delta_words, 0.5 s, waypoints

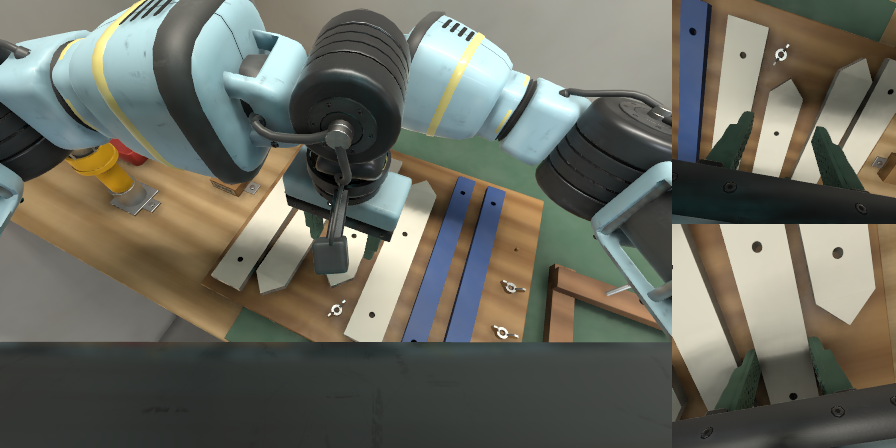R 5 420 347, -7 98 -16, -89 1 46, 49. L 9 334 171, -1 100 -1, -92 -1 39, 61. Base. Head 0 60. Camera 1245, 0 87 50, 100 0 0

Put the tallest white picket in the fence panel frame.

R right 5 up 43 near 1 cw 3 close 10 B500500500
